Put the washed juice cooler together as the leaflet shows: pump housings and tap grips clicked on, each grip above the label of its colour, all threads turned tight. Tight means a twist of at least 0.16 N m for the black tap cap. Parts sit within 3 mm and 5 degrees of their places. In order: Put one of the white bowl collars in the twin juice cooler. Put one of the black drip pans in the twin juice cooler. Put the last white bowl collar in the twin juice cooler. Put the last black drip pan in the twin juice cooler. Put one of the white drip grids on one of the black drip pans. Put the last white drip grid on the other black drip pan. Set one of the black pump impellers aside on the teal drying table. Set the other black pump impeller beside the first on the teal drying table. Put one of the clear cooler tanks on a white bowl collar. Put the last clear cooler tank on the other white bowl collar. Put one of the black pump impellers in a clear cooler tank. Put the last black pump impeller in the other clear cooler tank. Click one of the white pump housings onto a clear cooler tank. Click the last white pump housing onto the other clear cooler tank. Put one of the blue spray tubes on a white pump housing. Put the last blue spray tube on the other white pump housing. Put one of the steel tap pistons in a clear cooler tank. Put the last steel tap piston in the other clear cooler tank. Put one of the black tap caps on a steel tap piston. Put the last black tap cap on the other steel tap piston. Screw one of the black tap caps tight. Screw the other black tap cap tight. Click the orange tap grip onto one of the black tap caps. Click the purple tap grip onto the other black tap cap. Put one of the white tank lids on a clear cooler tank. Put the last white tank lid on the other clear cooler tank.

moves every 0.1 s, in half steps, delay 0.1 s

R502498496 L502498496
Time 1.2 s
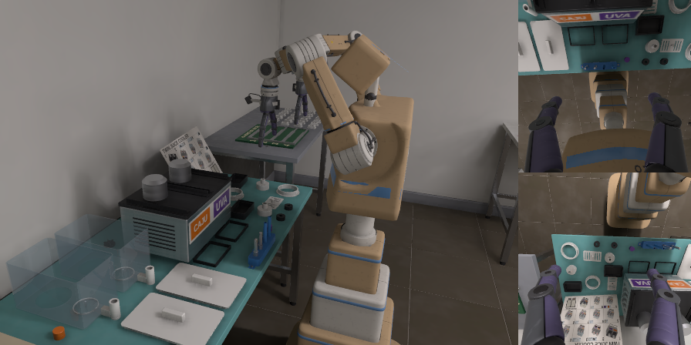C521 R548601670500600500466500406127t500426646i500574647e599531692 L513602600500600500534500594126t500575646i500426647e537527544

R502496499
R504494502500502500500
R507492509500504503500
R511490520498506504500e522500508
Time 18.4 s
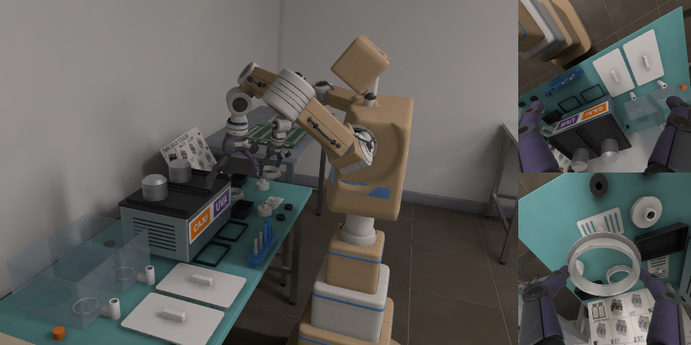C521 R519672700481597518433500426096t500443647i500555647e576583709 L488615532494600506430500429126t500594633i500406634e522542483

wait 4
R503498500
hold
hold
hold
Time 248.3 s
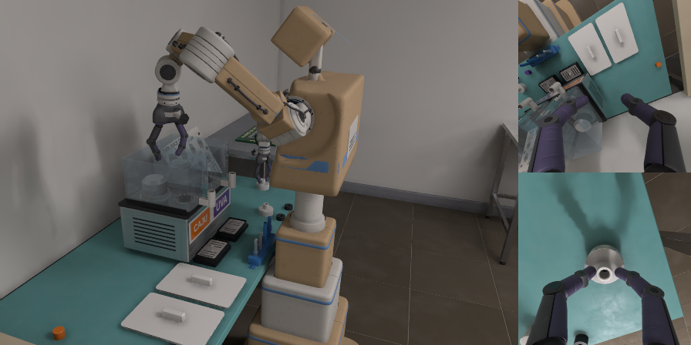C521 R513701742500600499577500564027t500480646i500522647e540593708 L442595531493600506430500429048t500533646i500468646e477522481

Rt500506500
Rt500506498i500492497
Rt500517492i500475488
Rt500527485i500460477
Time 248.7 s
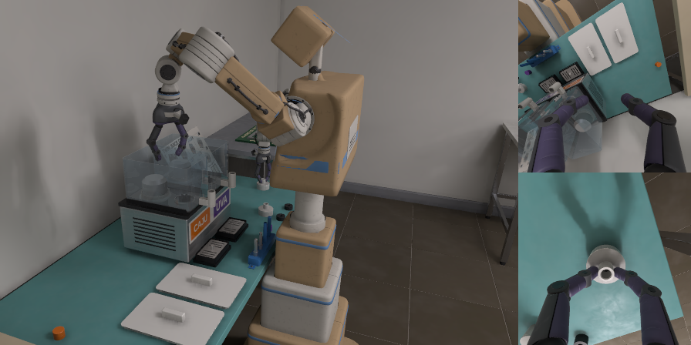C521 R513701742500600499577500564020t500484647i500520647e540593709 L442595530493600506430500429048t500533646i500468646e477522481

Rt500530482i500457473
Rt500530483i500457473
hold
Rt500528484
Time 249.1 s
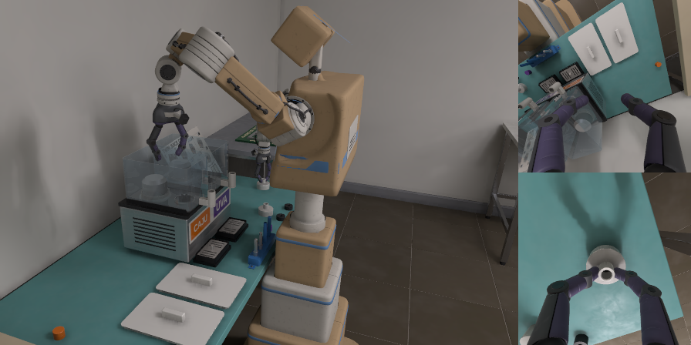C521 R513701742500600499577500564017t500486645i500519646e540593709 L442595531493600506430500429048t500533646i500468646e477522481

Ri500456473
hold
R502494499
R500476497
R499454493
R489438476
R478432456500498500500
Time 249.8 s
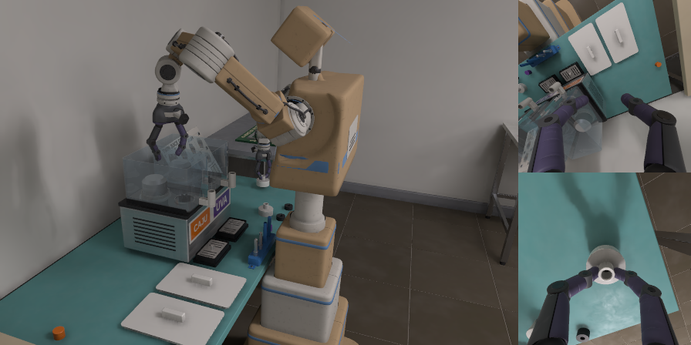C521 R513696741500600500577500564017t500486645i500519646e542589711 L442595531493600506430500429048t500533646i500468646e477522481

R468426441500496500500
R464422432499494498500
R460422430499494498500
R458422428499494498500
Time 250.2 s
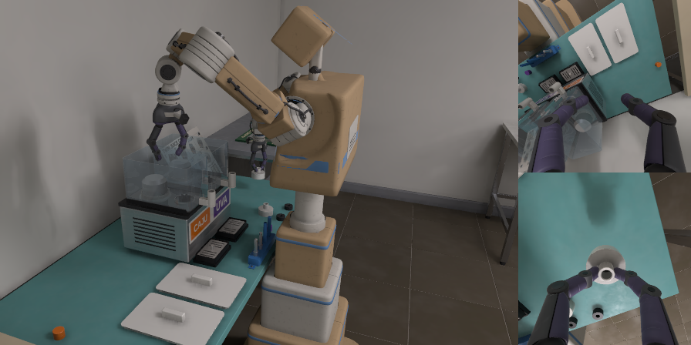C521 R505680729500600500574500567017t500486645i500519646e546577716 L442595531493600506430500429048t500533646i500468646e477522481

R461420429499494498500
R462422430499494498500
R461420431499494498500
R462420433499492498500
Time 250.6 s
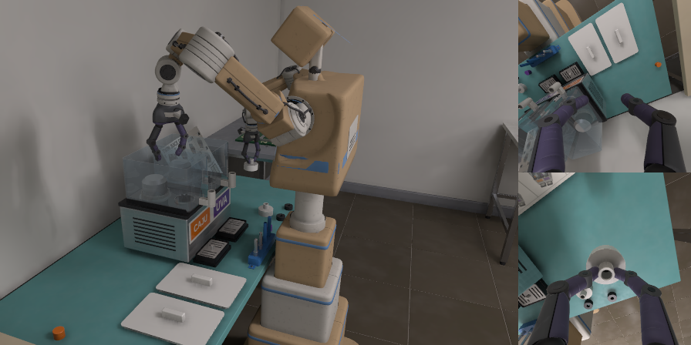C521 R497664715500600501571500570017t500486645i500519646e544568715 L442595530493600506430500429048t500533646i500468646e477522481

R462418433499492498500
R463418435499492498500e456448474
R465418436499492498500e454438468
R465414436499492498500e457430462
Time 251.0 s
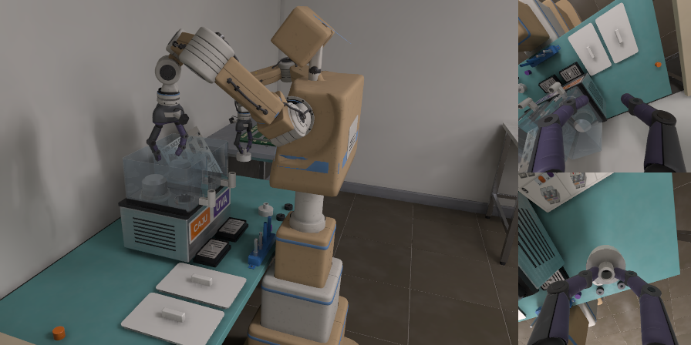C521 R488647701500600500567500574017t500486645i500519646e538559712 L442595530493600506430500429048t500533646i500468646e477522481

R467416436499492498500e457432455
R466416438499490498500e460432450
R467418439499488498500e465434446
R467416436500488500500e468434441
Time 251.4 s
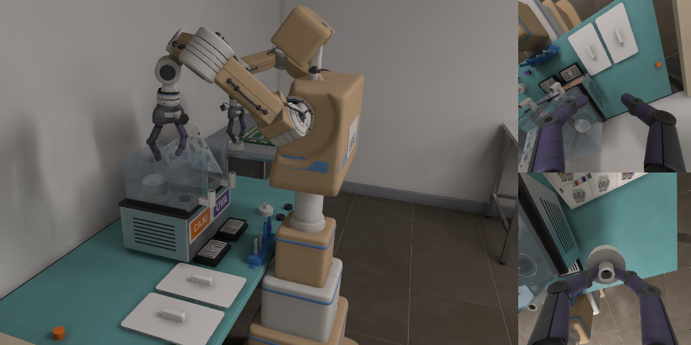C521 R480629688501600500562499579017t500486645i500519646e530544704 L441595530493600506430500429048t500533646i500468646e477522481

R469420435500488500500e469444438
R468422434499488498500e470446430
R466426428499486498500e466452422
R463432422500486500500
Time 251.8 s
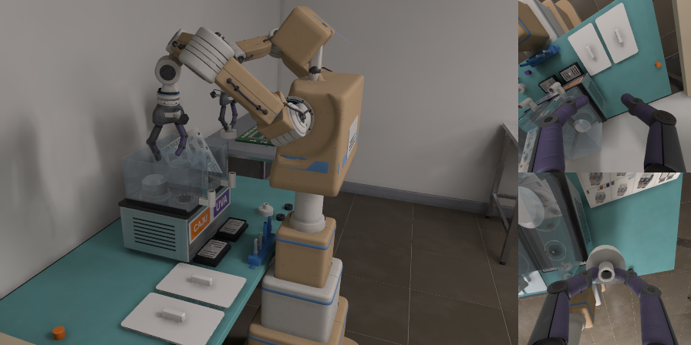C521 R473612674501600501554499584017t500486645i500519646e524530690 L441595530493600506430500429048t500533646i500468646e477522481

R461444416500484500500e463470412
R459458410500484500500e464476403
R459476407500484500500e461492403
R460494404500484500500e460508404
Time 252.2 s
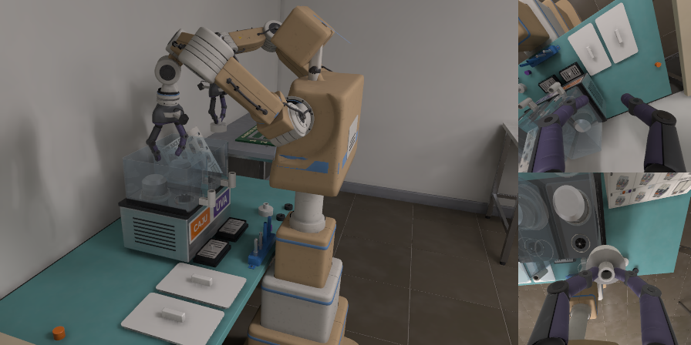C521 R464602655501600501544498590017t500486645i500519646e518523672 L441595530493600506430500429048t500533646i500468646e477522481

R461516409500484500500
R468536421498486501500
R482560455500492503500
R496576488
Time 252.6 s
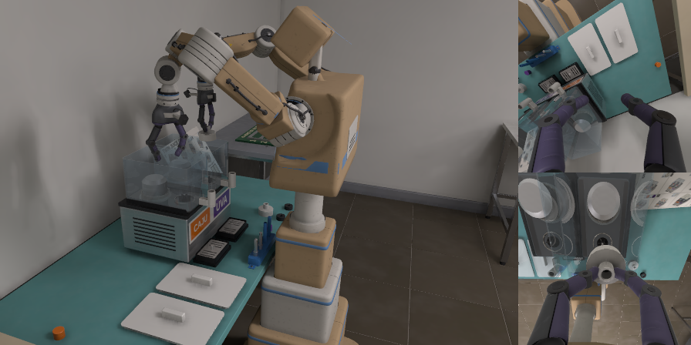C521 R455607636502600502534498594017t500486645i500519646e509527654 L441595530493600506430500429048t500533646i500468646e477522481

R502584503
R505584503498500501500
R506588501
R504582499
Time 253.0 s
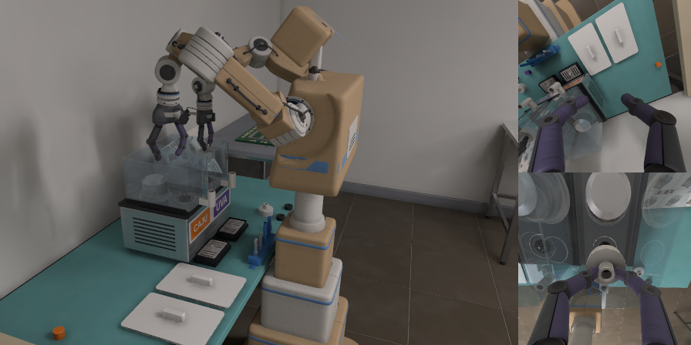C521 R455626636502600502534498594017t500486645i500519646e504536656 L441595530493600506430500429048t500533646i500468646e477521481

R504572502
R504558502
R502532503
hold
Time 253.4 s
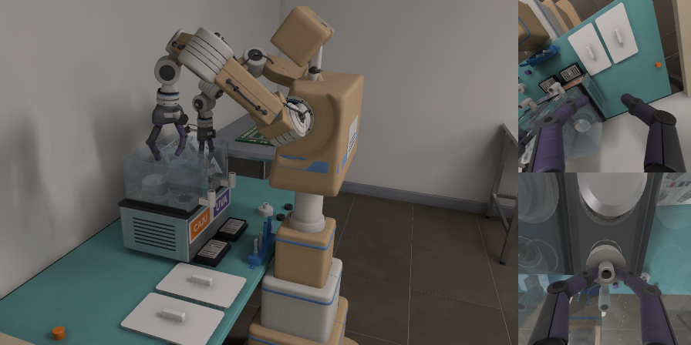C521 R455641636502600502534498594017t500486645i500519646e500546658 L441595530493600506430500429048t500533646i500468646e477522481

hold
R506496501
hold
hold
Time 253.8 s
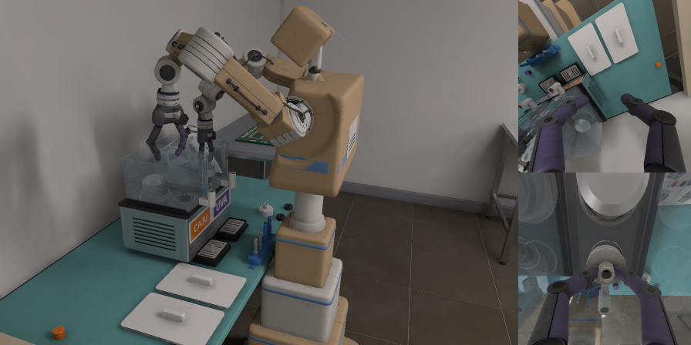C521 R455641636501600502534498594017t500486645i500519646e500547658 L441595530493600506430500429048t500533646i500468646e477522481

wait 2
R504498505
hold
R504498505
hold
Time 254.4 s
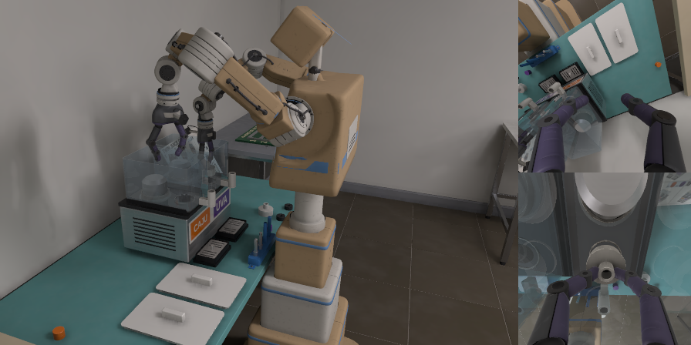C521 R455641637501600502534498594017t500486645i500519646e500547658 L441595530493600506430500429048t500533646i500468646e477522481

hold
R504504499
R504512499
R504518502
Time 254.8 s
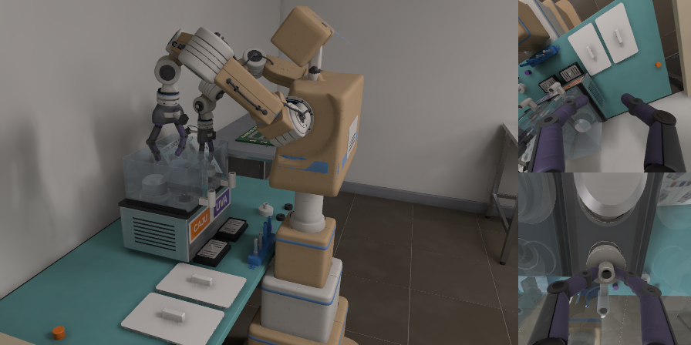C521 R455642637501600502534498594017t500486645i500519646e500547658 L441595530493600506430500429048t500533646i500468646e477522481

R504518502
R503516500
R503516500i500456472
R504516502
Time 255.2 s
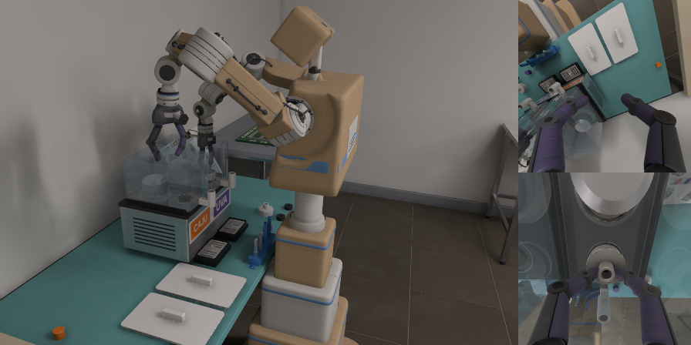C521 R455646637501600502534498594017t500486645i500519646e499550658 L441595530493600506430500429048t500533646i500468646e477522481

R504514502500500500500
R504508502
hold
hold
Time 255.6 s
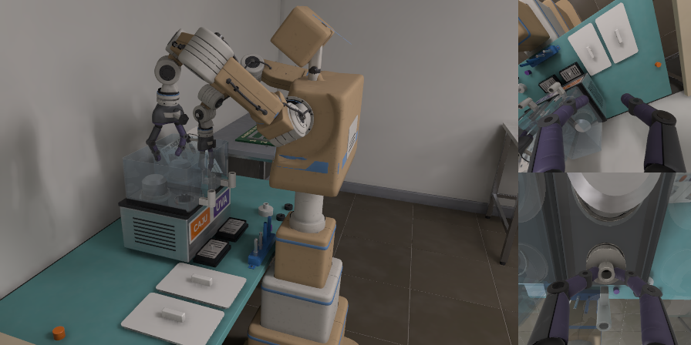C521 R455649637502600502534498594017t500486645i500519646e499553658 L441595530493600506430500429048t500533646i500468646e477522481

R504504502
R504510502
R504514502
R504518502
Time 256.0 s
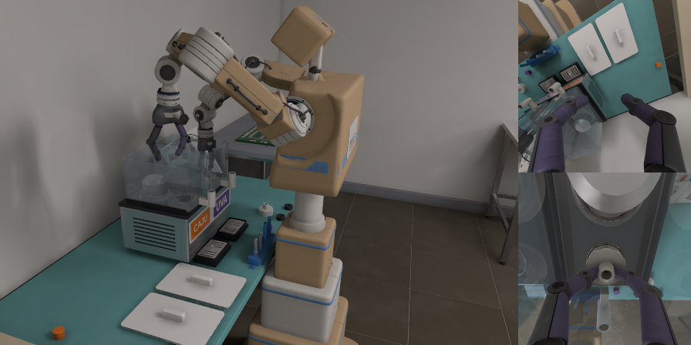C521 R455650637501600502534498594016t500486645i500519646e499553658 L442595530493600506430500429048t500533646i500468646e477521481

R504522502t500528484i500457474
R504526502
R504526502
hold
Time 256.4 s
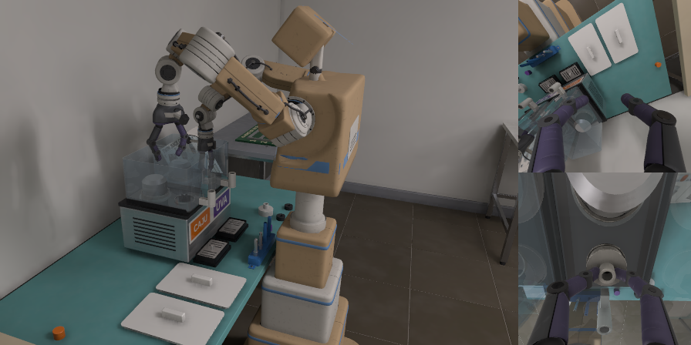C521 R455651636501600502534498594016t500487644i500519645e498554657 L442595530493600506430500429048t500533646i500468646e477521481

hold
R505522503
R505520503
R505512503
R505500503
R505494503
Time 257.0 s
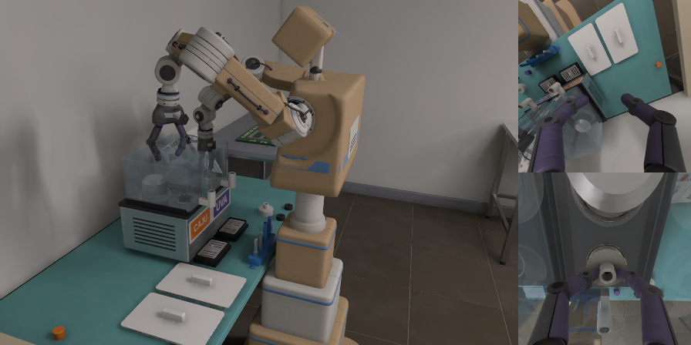C521 R455651636501600502534498594016t500487644i500520645e498554657 L441595530493600506430500429048t500533646i500468646e477521481

R504488502
R504488502
hold
hold
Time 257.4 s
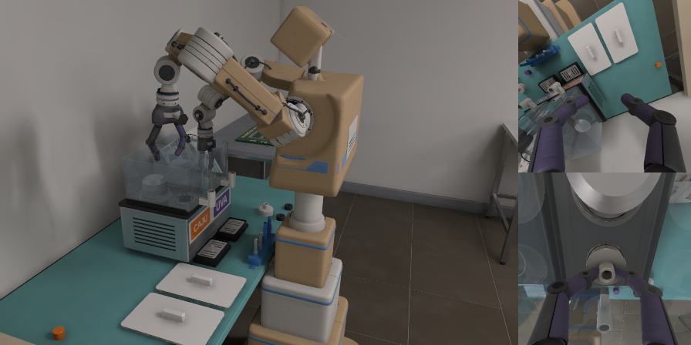C521 R455650637502600502534498594017t500486645i500519646e499553658 L441595530493600506430500429048t500533646i500468646e477522481

hold
hold
R504498502
R504502502
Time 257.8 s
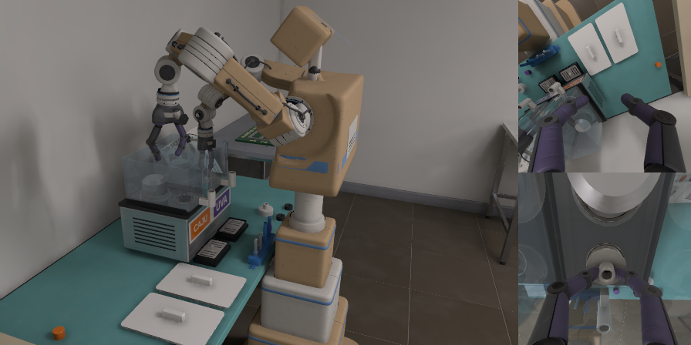C521 R455650637501600502534498594017t500486645i500519646e499552658 L441595530493600506430500429048t500533646i500468646e477522481

R504502502
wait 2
Rt500522489i500465483
Rt500508497i500487496
Rt500499500i500501500
Rt500497500i500503500
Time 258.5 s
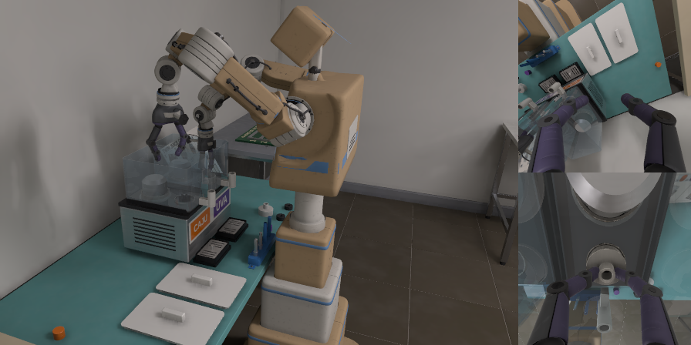C521 R455650637501600502534498594018t500486645i500520646e499553658 L441595530493600506430500429048t500533646i500468646e477521481

Rt500495500i500504500
Rt500490500i500507500
Rt500490501
Rt500494501i500502500
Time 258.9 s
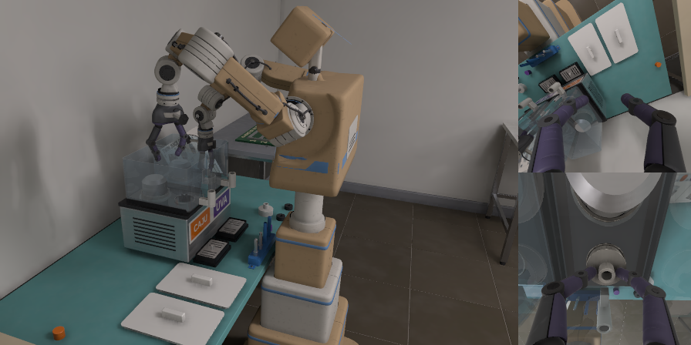C521 R455650637502600502534498594032t500478645i500525646e499553658 L441595530493600506430500429048t500533646i500468646e477522481

hold
hold
R504468502
R504436502
R504418502
